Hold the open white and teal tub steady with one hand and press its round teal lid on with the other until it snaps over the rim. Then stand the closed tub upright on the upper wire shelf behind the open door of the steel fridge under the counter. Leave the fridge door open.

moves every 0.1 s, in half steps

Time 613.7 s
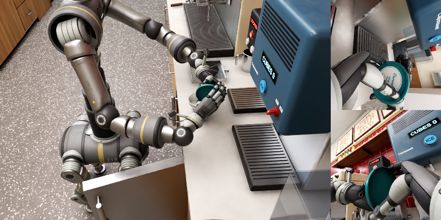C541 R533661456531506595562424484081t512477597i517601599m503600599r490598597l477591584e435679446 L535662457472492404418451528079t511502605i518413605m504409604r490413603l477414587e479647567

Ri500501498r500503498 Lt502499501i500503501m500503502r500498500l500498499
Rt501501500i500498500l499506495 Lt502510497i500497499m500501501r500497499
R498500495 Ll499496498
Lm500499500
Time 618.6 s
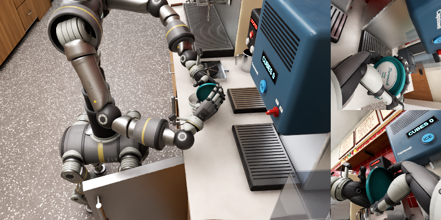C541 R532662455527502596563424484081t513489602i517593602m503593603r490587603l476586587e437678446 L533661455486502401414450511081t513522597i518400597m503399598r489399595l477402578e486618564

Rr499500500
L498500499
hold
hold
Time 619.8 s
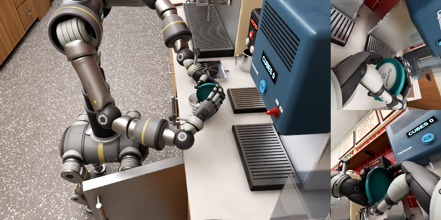C541 R532662455527502596563424484081t513487602i518593602m504593603r490588603l476586587e437679446 L534661455495510401413451499081t513520599i518401598m503401599r489400596l477403579e483606556

Ri499496501m499499500r500501500
Lt500499500i500501501m500501501r500502501l500502501
Rt501503501i500497501 Lt500495502i500504503m500505503r500505503l500505504
Rr500501500 Li500505503r500506503
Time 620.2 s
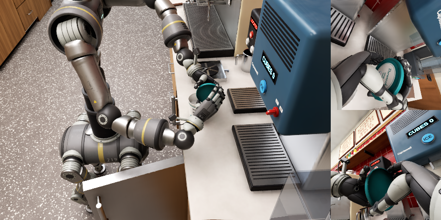C541 R532662455527502596563424484081t513486602i517592602m503593603r490589603l476586587e437679446 L534661455496511401413451499081t513519599i518403600m503402601r489402598l477405580e483606556

Rt500503500 Li500506504m500505503r500505503l500505504
Ri500497501 Lt500500501i500506503m500505502r500505503l500504503
Rt499502500 Lt500503499i500502501m500503502r500504502l500504503
Lt500499500i500503501m500500499r500505502l500504502
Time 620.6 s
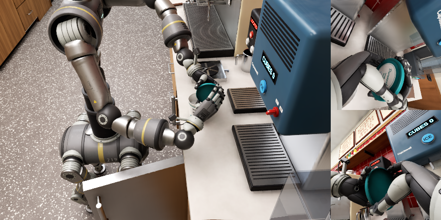C541 R532662455527502596563424484081t514487601i517593602m503593603r489590603l476586587e437679446 L534661455496511401413451499081t513519600i518407603m503407604r490408601l477410585e483606556

Lm500499499
Lt500494502i500506502m500503501r500504500l500503502
Lr500505500l500502502
Lr500501500
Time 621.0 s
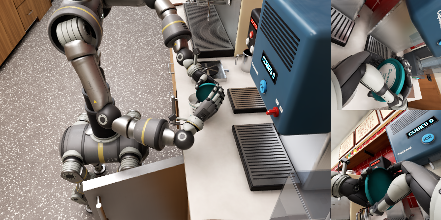C541 R532662455527502596563424484081t514486601i517593602m503593603r489590603l476586587e437679446 L534661455496511401413451499081t513515601i518409603m503408604r489412602l477415587e483606556

Lr500502501
hold
Li500503501m500502500
Lt500499500i500501500m500501500r500501500
Lt500501500i500499500m500499500r500499500
Li500499500m500499500l500499499
Lt500501499i500499499m500499499r500499500l500498499
Lt499501499i500500499m500499499r500499500
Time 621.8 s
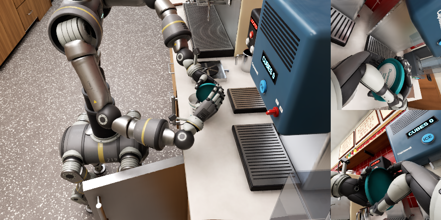C541 R532662455527502596563424484081t514486601i517593602m503593603r489590603l476586587e437679446 L534661455496511401413451499081t513517600i518406602m503406604r489410602l477415587e483606556

Lt501503498i500498498m500497498r500497499l500496498
Lt499503498i500496497m500497498r500496498l500497498
Lt500501499i500497498m500497498l500497498
Li500497499m500497498r500496498l500497498
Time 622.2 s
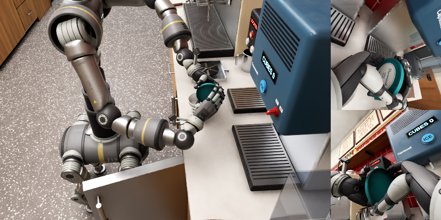C541 R532662455527502596563424484081t513486601i517593602m503593603r489590603l476586587e437679446 L534661455496511401413451499081t513519598i518404600m503403601r489406600l477412585e483606556

L500500500498500499500r500494496l500496497
L499500497496504500500t500501500l499493495
L500500496493506501500t500501500
L500502496493506501500e511544525
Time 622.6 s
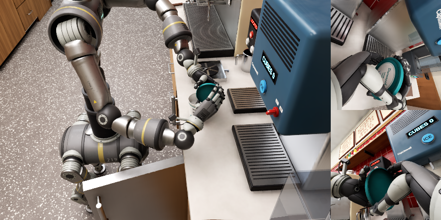C541 R532662455527502596563424484081t513486601i517593602m503593603r489590603l476586587e437679446 L533661454493508401413451502081t513519598i518402599m503401600r489401597l477406582e484609558

L499502497493506501500
Ll500499499
hold
hold
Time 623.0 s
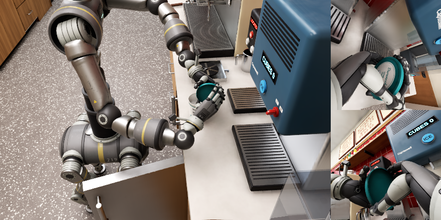C541 R532662455527502596563424484081t513486601i517593602m503593603r489590603l476586587e437679446 L533661454491505401413451506081t513519598i518402599m503401600r489400596l477405581e485615561

Lt500498501i499505502m500502501r500501501l500507505
Lt500495502i499508504m500506503r500505503
hold
Lt500497502i500501500m500505503r500505503
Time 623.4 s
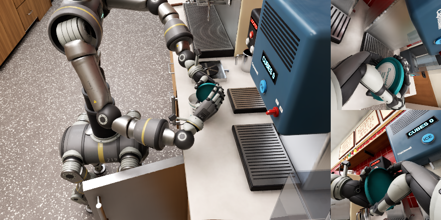C541 R532662455527502596563424484081t513486601i517593602m503593603r489590603l476586587e437679446 L533661454491505401413451506081t513517600i518406602m503406603r489405599l477413586e485615561

Lt500503499m500505503r500504503
Lt500499500i500505502m500500499r500506503l499500500
Lr500506502
Lt500497501i500505503m500501499r500505501l500501500
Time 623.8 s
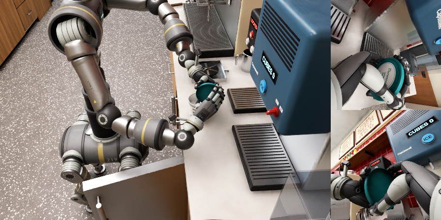C541 R532662455527502596563424484081t514486601i518593602m503593603r489590603l476586587e437679446 L533661454491505401413451506081t513516599i518407602m503406602r489411602l477415587e485615561

hold
Lm500501501r500501500
hold
Ri500498501
Rt500501500i500499500
Rt500499500i500501500m500501500
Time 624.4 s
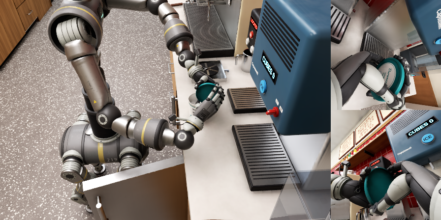C541 R532662455527502596563424484081t514486601i518594602m503593603r489590603l476586587e437679446 L533661454491505401413451506081t513516600i518406602m503407603r489411602l477417588e485615561

Rt500499499m500501499r500501499l500501499
Rt499499499i500501499m500502499r500502499l500502499
Rt499499499i500500499
Rt499497498i500503497m500504498r500504498l500504498
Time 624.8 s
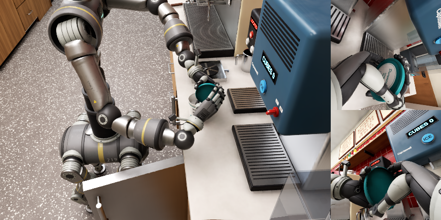C541 R532662455527502596563424484081t514484600i518595601m503595602r489591602l476588585e437679446 L533661454490505401413451506081t513516600i518407603m503407603r489411602l477417588e485615561

Rt498496498m500503498
Rt500497499i500503498r500503498l500503498
Rm500501499r500505497l500505496
Rt500499500m500501500r500505497l500505496
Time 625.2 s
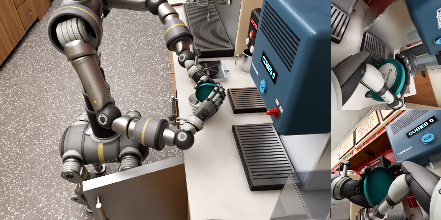C541 R532662455527502596563424484081t514481599i518598599m503597600r489596599l476592583e437679446 L533661454491505401413451506081t513516600i518407603m503407603r489411602l477416588e485615561

Rl501503497
Rl500503498 Li499503501r501502501
Rl500503498
hold
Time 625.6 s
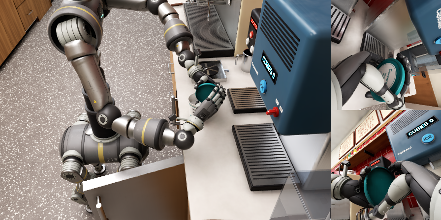C541 R532662455527502596563424484081t513480599i518598599m503598600r489599597l477594581e437679446 L533661454491505401413451506081t513516600i518407603m503407603r489412602l477416588e485615561

Rl500502498 Lr501500500
hold
Li500502501
Rl499503498 Lt500499500r499500500
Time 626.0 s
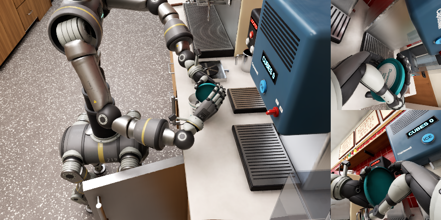C541 R532662455527502596563424484081t513480598i518598599m503598600r489599597l477593582e437679446 L533661454491505401413451506081t513516600i518407603m503407603r490411602l477416588e485615561

hold
hold
Rl500501499
Lr501500500
hold
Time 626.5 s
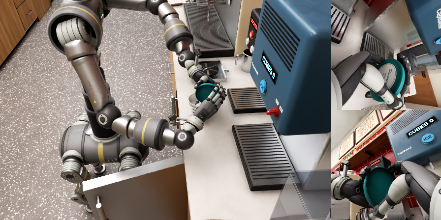C541 R532662455527502596563424484081t513480598i518598599m503598600r489599597l477595580e437679446 L533661454491505401413451506081t513517599i518407603m503407603r489411602l477415588e485615561

hold
R498498490t500499499i500502499m501502499r500501499l499503498
R494498480 L500500500501502498500
R491500472 L500500504502506495500
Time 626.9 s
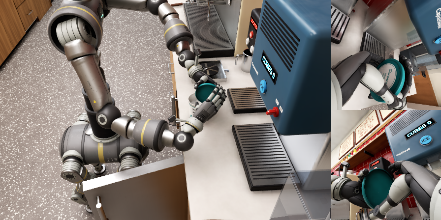C541 R532662452527502596563424484081t513479598i518600598m504600600r489600596l476597579e437678445 L533661454489505401413451507081t513517599i518407603m503407603r490411602l477415588e485615561

R489504471499500502500l500501499 L498500510505512489500
R489508475499500506500e496500498 L496500514507518484500
R490512483501500512500e488504501 L495502517509524480500
R490518493500502515500e479506497 L496502520512526477500
